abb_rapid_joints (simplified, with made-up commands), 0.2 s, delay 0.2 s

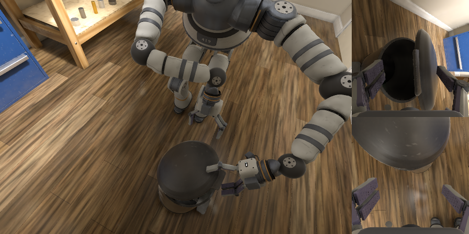R joints 108 -7 83 94 -134 -84 114, 399 150 444, 35 16 -92, -12 -97 -21, 120. L joints 117 58 73 74 -29 -39 -24, 576 257 454, 35 -67 -65, -13 -73 67, 104. Torso joints 159. Camera 787 142 1046, -54 -17 -83, -43 90 9
T_ROB_R: MoveAbsJ [108.4,-7.5,83.3,94.0,-134.2,-83.8,113.8], v10, fine, tool0;
T_ROB_R: g_MoveTo 119.6;
T_ROB_L: MoveAbsJ [116.6,57.7,73.3,73.6,-29.2,-38.5,-24.0], v10, fine, tool0;
T_ROB_L: g_MoveTo 104.0;
Set_torso [158.7];

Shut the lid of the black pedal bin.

T_ROB_L: MoveAbsJ [105.5,50.0,77.8,56.8,-20.7,-43.7,-33.8], v400, fine, tool0;
T_ROB_L: g_MoveTo 118.0;
